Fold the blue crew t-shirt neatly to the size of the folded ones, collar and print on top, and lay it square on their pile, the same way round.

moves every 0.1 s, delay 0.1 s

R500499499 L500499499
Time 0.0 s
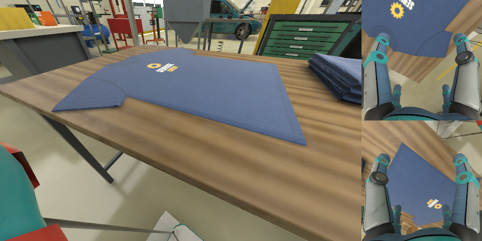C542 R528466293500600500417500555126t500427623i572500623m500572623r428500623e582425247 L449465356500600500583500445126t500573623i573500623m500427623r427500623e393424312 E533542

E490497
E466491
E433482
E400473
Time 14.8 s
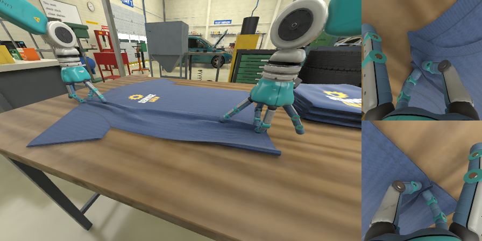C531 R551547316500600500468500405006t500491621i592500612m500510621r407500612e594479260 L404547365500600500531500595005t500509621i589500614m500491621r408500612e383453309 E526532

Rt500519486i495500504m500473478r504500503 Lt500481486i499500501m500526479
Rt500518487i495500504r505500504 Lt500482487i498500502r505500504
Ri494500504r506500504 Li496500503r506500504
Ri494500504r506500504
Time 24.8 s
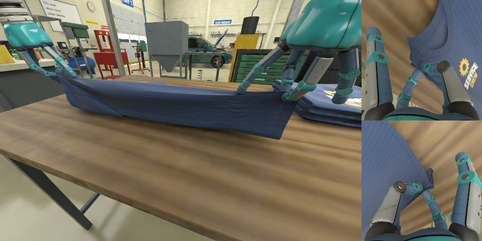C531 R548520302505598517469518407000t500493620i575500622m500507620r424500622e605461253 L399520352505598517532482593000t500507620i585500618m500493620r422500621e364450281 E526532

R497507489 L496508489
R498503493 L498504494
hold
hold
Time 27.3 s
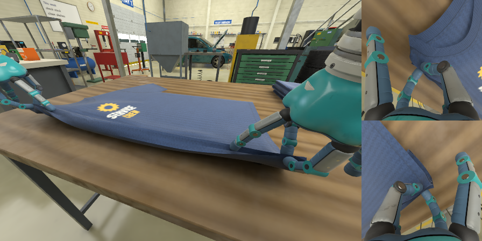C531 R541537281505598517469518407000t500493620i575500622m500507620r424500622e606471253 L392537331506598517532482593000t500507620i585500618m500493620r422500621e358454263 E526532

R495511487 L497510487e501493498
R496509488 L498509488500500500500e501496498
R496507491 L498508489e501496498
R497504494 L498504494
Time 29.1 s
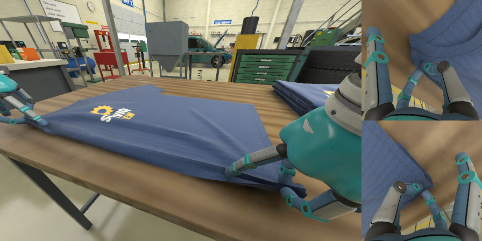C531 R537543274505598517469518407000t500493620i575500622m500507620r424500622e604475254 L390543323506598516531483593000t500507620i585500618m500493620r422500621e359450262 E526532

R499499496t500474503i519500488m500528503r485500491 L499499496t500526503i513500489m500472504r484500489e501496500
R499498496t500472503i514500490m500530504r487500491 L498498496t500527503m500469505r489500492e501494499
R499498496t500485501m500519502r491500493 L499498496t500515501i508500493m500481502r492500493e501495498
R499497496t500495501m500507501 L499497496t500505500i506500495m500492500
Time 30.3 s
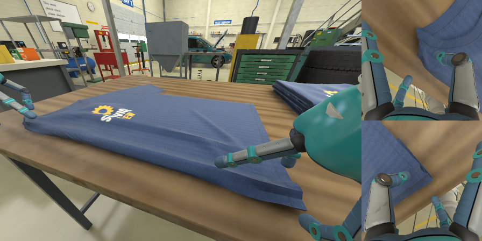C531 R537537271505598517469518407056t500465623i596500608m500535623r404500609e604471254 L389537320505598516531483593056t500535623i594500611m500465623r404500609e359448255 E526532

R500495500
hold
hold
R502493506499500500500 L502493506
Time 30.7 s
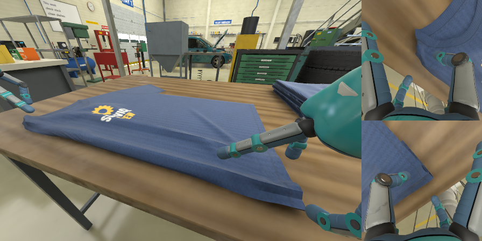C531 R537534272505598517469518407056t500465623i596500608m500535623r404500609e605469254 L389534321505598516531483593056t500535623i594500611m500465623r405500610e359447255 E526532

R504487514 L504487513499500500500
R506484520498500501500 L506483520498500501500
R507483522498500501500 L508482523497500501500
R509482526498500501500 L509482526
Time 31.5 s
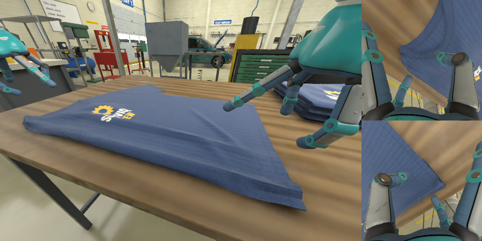C531 R542524288503599511468512406056t500465623i596500608m500535623r404500609e606463253 L395524338504599511531488594056t500535623i594500611m500465623r405500610e361447271 E526532

R511498534498500501500 L511498534497500501500
R511499534498500501500 L511499534497500501500
R511500535497500501500 L511500534498500501500
R510500534497500501500e486502509 L511501533498500501500
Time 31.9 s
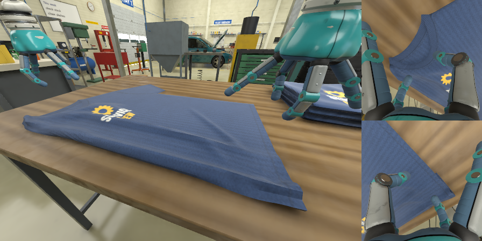C531 R547523303502600507468507405056t500465623i596500608m500535623r404500609e603464255 L400523353502600506531493595056t500535623i594500611m500465623r405500610e367448288 E526532

R510501532498500501500e485501509 L511501532498500501500e523501534
R510501530498500501500 L510501530498501501500
R509502528 L509501528498501501500
R508503524499500500500 L507503523498500501500
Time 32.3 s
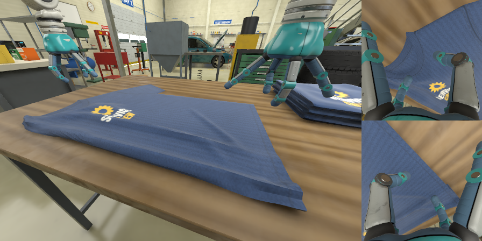C531 R552524317500600502468502405056t500465623i596500608m500535623r404500609e596466259 L405524367501600503532497595056t500535623i594500611m500465623r405500610e377449302 E526532

R506502519499500500500 L507502520
R504500510 L504501511499500500500
R501499503 L501499503500500500500
hold
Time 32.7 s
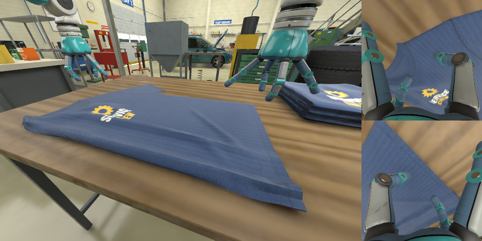C531 R555525325500600500468500405056t500465623i596500608m500535623r404500609e590468262 L407526375500600500532500595056t500535623i594500611m500465623r405500610e384451310 E526532

R499498499
hold
hold
R500506502t500499500m500501500 L500506501t500501500
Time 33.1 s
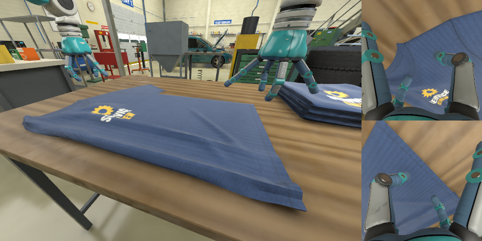C531 R555525326500600500468500405056t500465623i596500608m500535623r404500609e590468262 L407525375500600500532500595056t500535623i594500611m500465623r405500610e384451309 E526532

R501513506 L501513503
R502519508 L502519506
R502520509 L502520506
R501520508 L502521505
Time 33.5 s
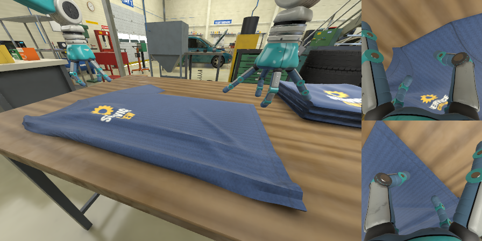C531 R555532328500600500468500405058t500464623i596500608m500535623r404500609e587471263 L408532377500600500532500595057t500536623i594500611m500465623r405500610e386453312 E526532

R501519508 L502520505
R502518508 L502518505
R501515507500500500500 L502514505
R500511504 L501510503
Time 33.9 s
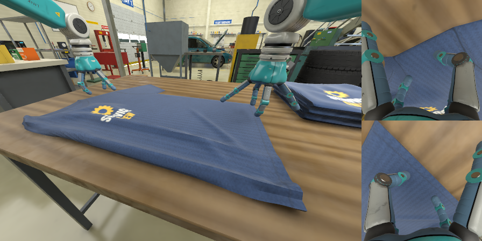C531 R556540332500600500468500405058t500464623i596500608m500535623r404500609e582476265 L409540379500600500532500595057t500536623i594500611m500465623r405500610e389458315 E526532

R500507502 L500507501
R500504502 L500504501
R501502501 L500503501
R500502500 L500503500
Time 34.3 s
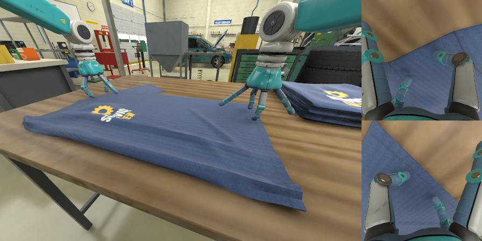C531 R556544334500600500468500405058t500464623i596500608m500535623r404500609e579479266 L409544381500600500532500595057t500536623i594500611m500465623r405500610e391460317 E526532

R500503500 L500504499
R499504500 L500503499
R499503499 L500502499
R500502499 L500502499
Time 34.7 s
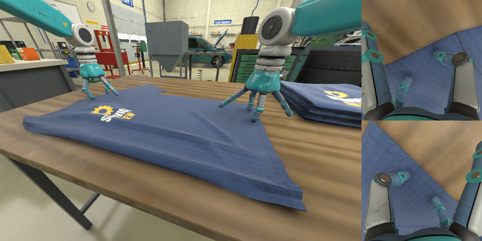C531 R556546334500600500468500405058t500464623i596500608m500535623r404500609e578480266 L409546381500600500532500595057t500536623i594500611m500465623r405500610e391461317 E526532

R500501499
L500501500m500499501
Rm500501500
hold
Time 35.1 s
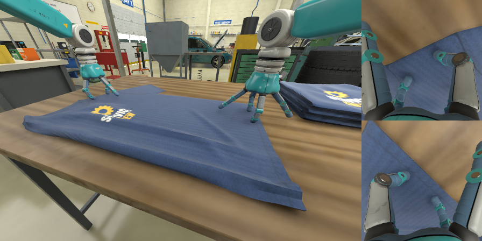C531 R556546334500600500468500405058t500464623i596500608m500535623r404500609e578480266 L409546381500600500532500595057t500536623i594500611m500465623r405500610e392462318 E526532

hold
Rt500505500m500496500 Lt500496501i502500498m500504501r499500499
R500501499 Lt500496500
L500502499t500495500m500505500
Rt500505500m500496500 Lt500494500m500505500
Rt500505500m500496500 Lm500505500
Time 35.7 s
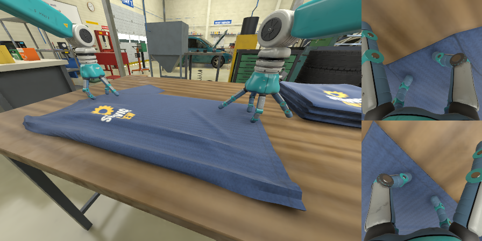C531 R556546334500600500468500405051t500468623i596500608m500533623r404500609e578481266 L410546381500600500532500595052t500532623i593500611m500467623r405500610e392462318 E526532

Rt500505500m500496500 Lt500495500i503500497m500505500
Rt500505500m500496500 Lt500495500
Rt500505500m500496500 Lt500495500m500504500
Rt500505500m500496501 Lt500495500m500504500
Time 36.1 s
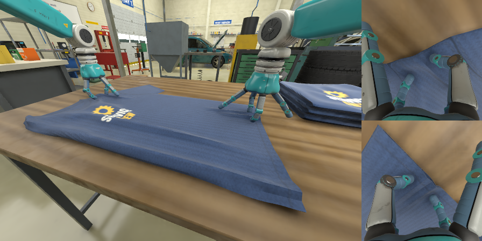C531 R556546334500600500468500405043t500473623i596500608m500530623r404500609e578481266 L410546381500600500532500595042t500527623i593500611m500471623r405500610e392462318 E526532

Rt500505500 Lt500495500m500504500
Rt500505500m500496500 Lt500495500m500504501
Rt500505500m500495500 Lt500495500m500504501
R500501500t500505500m500495500 Lt500495500m500504500
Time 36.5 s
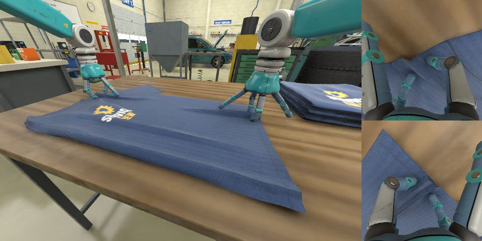C531 R556546334500600500468500405034t500479623i596500608m500527623r404500609e578481266 L410546381500600501532499595033t500521623i593500612m500474623r405500610e392462318 E526532

Rt500505500 Lt500495500m500505500
Rt500505500m500496500 Lt500495500m500505500
Rt500505500m500495500 Lt500495500
Rt500505500 Lt500495500m500504500
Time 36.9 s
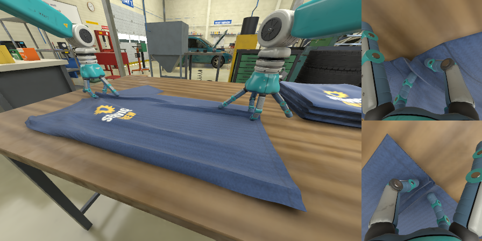C531 R556546334500600500468500405025t500485623i596500608m500523623r404500609e578481266 L410546381500600500532500595023t500515623i593500612m500479623r405500610e392462318 E526532

Rt500505500m500495500 Lt500496500m500504500
Rt500505500m500495500 Lt500496500
Rt500505500m500495500 Lt500496500m500504500
Rt500505500m500495500 Lt500496501m500504501
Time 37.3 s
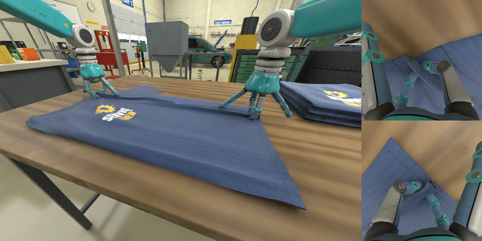C531 R556546334500600500468500405015t500491623i596500608m500518623r404500609e578481266 L410546381500600500532500595013t500509623i593500612m500483623r405500610e392462318 E526532

Rt500505500m500495500 Lt500496501
Rt500505500m500495500 Lt500496500m500504500
Rt500505500m500494500 Lt500495500m500505500
Rt500506500m500494500 Lt500494500m500505500
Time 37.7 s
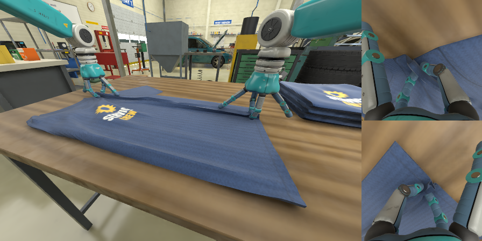C531 R556546334500600500468500405006t500496624i596500608m500515624r404500609e578481266 L410546381500600501532499595005t500505624i593500612m500486623r405500610e392462318 E526532

Rt500509495i499500501m500487494 Lt500497500m500502500
Rt500519487i496500504m500474483r503500502 Lt500490494i502500498m500514493r499500499
Rt500527478i495500504m500463471r505500505 Lt500481486i500500499m500527482r502500501
Ri495500504 Lt500474479i497500502m500536472r504500504
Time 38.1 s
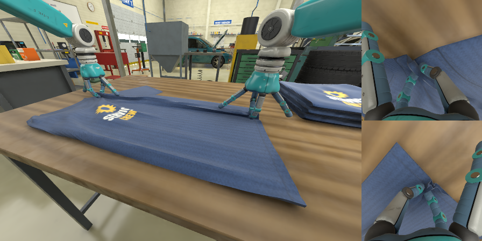C531 R556546334500600500468500405002t500498624i596500609m500513624r405500609e578480266 L410546381500600501532499595002t500502624i593500612m500487624r405500610e392462318 E526532

Ri495500504r505500504 Li496500503r506500505
Ri495500504r505500504 Li497500503r505500504
Ri494500504r505500504 Li498500501r505500503
Ri494500504r506500504
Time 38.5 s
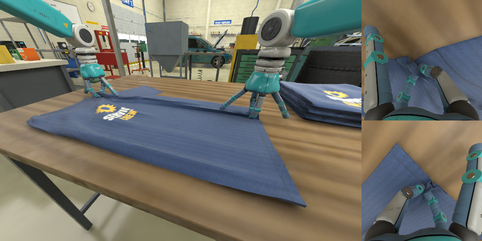C531 R556546334500600500468500405001t500498624i590500614m500513624r410500614e578480266 L410546381500600500532500595001t500501623i586500617m500487623r411500615e392462318 E526532

Ri494500504 Li498500501r502500502
Ri494500503r503500502 Li495500503r505500503
Ri495500503r504500502 Li494500503r506500503
Lr504500503
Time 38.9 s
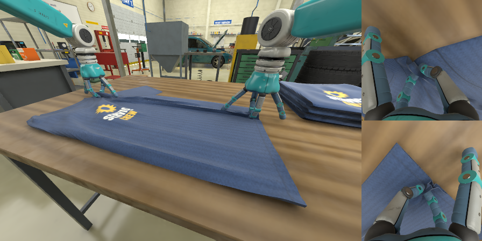C531 R556546334500600500468500405001t500498624i583500619m500513624r415500617e578480266 L410546381500600500532500595001t500501623i584500618m500487623r415500617e392462318 E526532

Ri496500502r504500502 Li496500502r504500502
Ri497500501r505500502 Li496500502
Rr505500503 Li496500502r500500499
Ri498500501r505500503 Lr501500500
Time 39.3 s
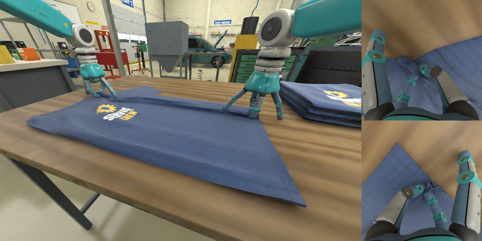C531 R556546334500600500468500405001t500498624i578500621m500513624r418500619e578480266 L410546381500600500532500595001t500501623i578500621m500487623r421500621e392462318 E526532

Ri498500501r505500502 Lr503500501
Rr503500501 Lr505500502
Rr502500501 Lr504500502
Rr502500501
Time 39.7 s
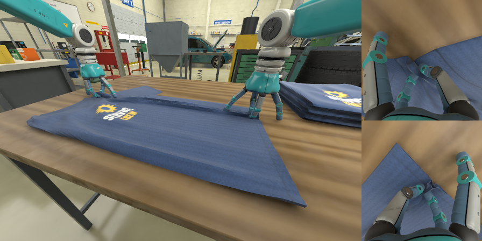C531 R556546334500600500468500405001t500498624i576500622m500513624r423500621e578480266 L410546381500600500532500595001t500501623i576500622m500487623r423500621e392462318 E526532

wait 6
R500497498 L498498498
R500491496 L497492497
R499485495 L497486497
R499482494e509487499 L498482496
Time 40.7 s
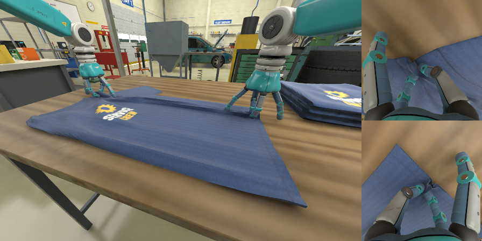C531 R557545333500600500468500405001t500498624i575500622m500513624r424500621e579480265 L409545380500600500532500595001t500501624i575500622m500487623r424500622e391461317 E526532

R499480494 L497480495
R499480495 L497480496
R499480495 L497480496
R499481495 L498481496
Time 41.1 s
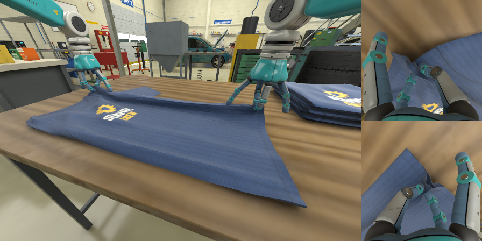C531 R556538331500600500468500405001t500498624i575500622m500513624r424500622e583475265 L408538379500600500532500595001t500501624i575500622m500487623r424500622e388457314 E526532

R500484495 L498484496
R500487495 L498487497
R500491497 L499491498
hold
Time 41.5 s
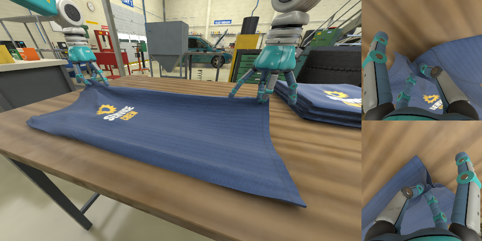C531 R556531330500600500468500405001t500498624i575500622m500513624r424500622e586471264 L408531378500600500532500595001t500501624i575500622m500487623r424500622e386454312 E526532

hold
hold
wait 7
R500493496 L498493498
R500487493 L497486497
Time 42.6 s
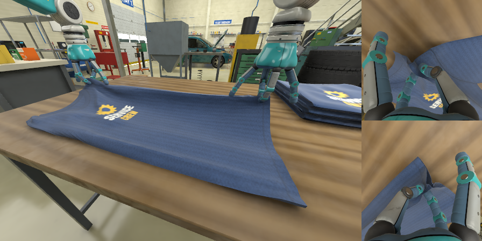C531 R556530329500600500468500405001t500498624i575500622m500513624r424500622e586471264 L408531377500600500532500595001t500501624i575500622m500487623r424500622e386454312 E526532

R499482492 L497481495
R498480491 L497480493
R497479490 L496480490
R497478489 L496479489
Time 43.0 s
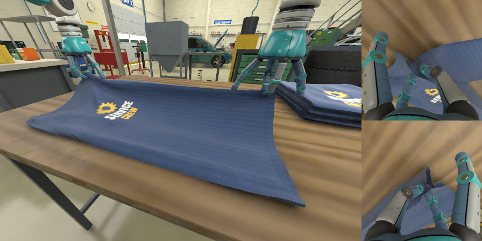C531 R555524327500600500468500405001t500498624i575500622m500513624r424500622e589467263 L407524376500600500532500595001t500501624i575500622m500487623r424500622e384452310 E526532

R496478488e507485496 L495477488
R495477487 L495476487
R495477485 L495477485
R495477483 L494477483
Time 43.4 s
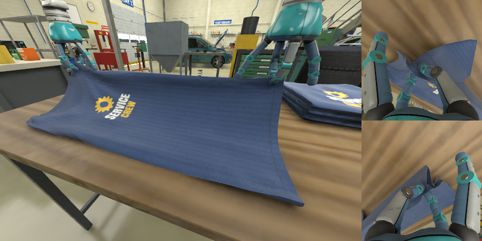C531 R554516322500600500468500405001t500498624i575500622m500513624r424500622e592462261 L405516371500600500532500595001t500501624i575500622m500487623r424500622e379449304 E526532

R494477481 L493477481
R494477479 L493477480
R493477478 L493478478
R493478477 L492478477
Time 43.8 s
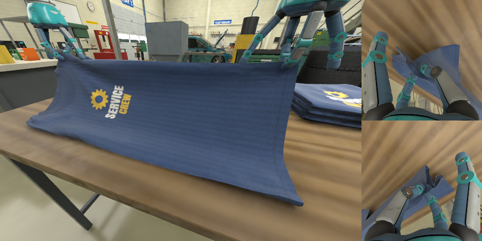C531 R551506314500600500468500405001t500498624i575500622m500513624r424500622e596457258 L402506364500600500532500595000t500501624i575500622m500488623r424500622e374447297 E526532

R492480476 L491480476
R492481475 L492481476
R492483475e507488492 L492482475
R492484475e506487492 L491483475
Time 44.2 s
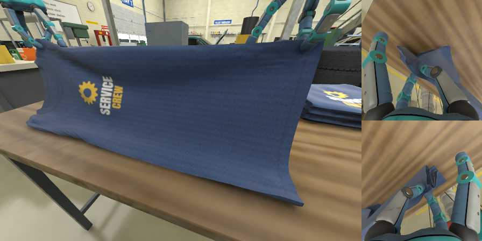C531 R548498305500600501468501405001t500498624i575500622m500513624r424500622e600452255 L399498354500600501531499595000t500501624i575500622m500488623r424500622e368446288 E526532

R492485474 L491485475
R492486474 L491487475
R492489475 L492489474e490507479
R492491476 L492491475e491509481
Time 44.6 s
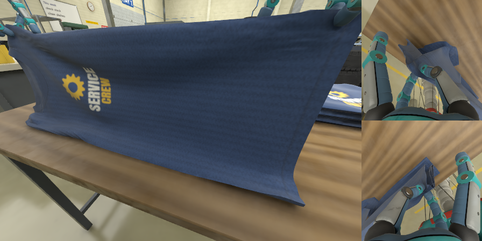C531 R545492294500600501468501405001t500498624i575500622m500513624r424500622e602447252 L396492343500600501531499595000t500501624i575500622m500488623r424500622e364447279 E526532

R492493477 L492493477
R493494478 L492494479
R494495479 L493495480
R494496481 L493496481
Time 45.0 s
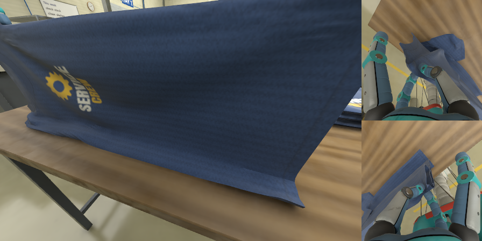C531 R541489284500600500468500405001t500498624i575500622m500513624r424500622e604445250 L392489333500600501531499595000t500501624i575500622m500488623r424500622e360450270 E526532

R494497483 L494497482
R495497485 L495497485
R498498491 L497498492
hold
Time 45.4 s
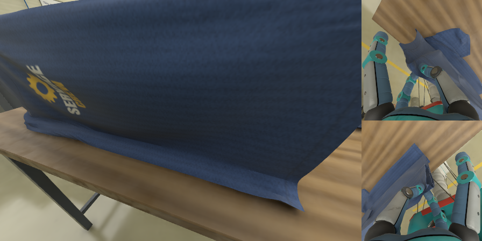C531 R539488277500600500468500405001t500498624i575500622m500513624r424500622e604444249 L390488326500600500531499595000t500501624i575500622m500488623r424500622e358452263 E526532

R500499499 L500499499
hold
hold
hold
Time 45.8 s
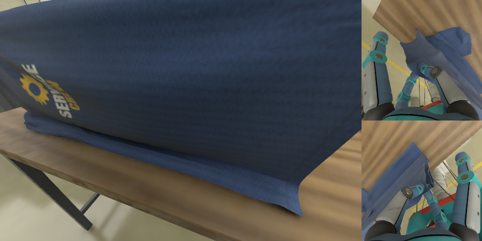C531 R539488276500600500468500405001t500498624i575500622m500513624r424500622e605443248 L390488325500600500531500595000t500501624i575500622m500488623r424500622e358452263 E526532

R500499500
hold
hold
hold
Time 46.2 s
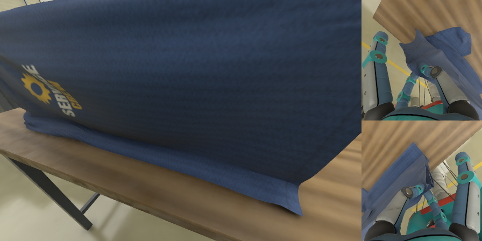C531 R539488276500600500468500405001t500498624i575500622m500513624r424500622e604444248 L390488325500600500531500595000t500501624i575500622m500488623r424500622e358452263 E526532

hold
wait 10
R501502504 L501502504
R503506509 L503506509
R504508513 L504508513
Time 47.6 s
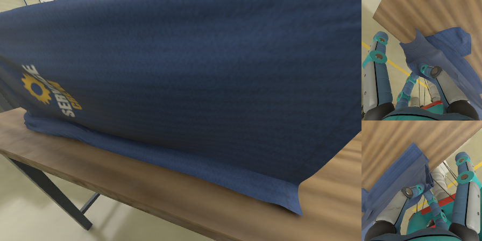C531 R539489277500600500468500405001t500498624i575500622m500513624r424500622e604444249 L390489326500600500531500595000t500501624i575500622m500488623r424500622e358452263 E526532

R505509514 L504509514
R505511514 L504511515
R505513515 L505513516
R506514516e499507503 L505515517
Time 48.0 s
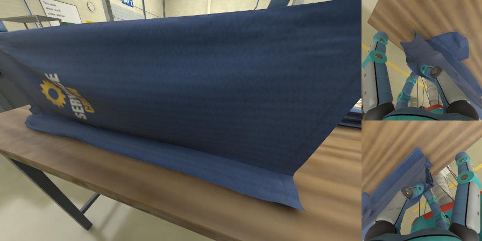C531 R541493283500600500468500405001t500498624i575500622m500513624r424500622e604448250 L392493332500600500531500595000t500501624i575500622m500488623r424500622e360450268 E526532

R506516517 L505515516
R505517516 L505517516
R505519516 L505519516
R506520516 L505520516
